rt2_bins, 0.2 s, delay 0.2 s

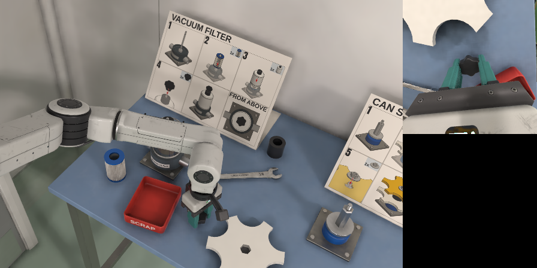R 768 -292 28, 0 1 -100, -96 29 0, 36. Camera 185 -575 1065, 60 31 -74, 51 -86 6

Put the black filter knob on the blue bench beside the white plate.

0 128 128 128 128 127 129 125
